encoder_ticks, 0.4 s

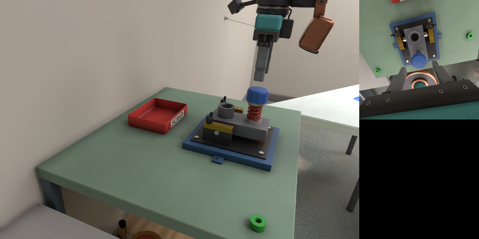R joints -4 3 88 0 89 168, 688 41 1042, 0 0 -100, 28 -96 0, 66. Camera 467 611 1190, 56 -71 -43, -77 -63 4
2006,2082,3048,2048,3061,3956,66

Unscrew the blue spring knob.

2005,2080,3068,2048,3042,3957,66
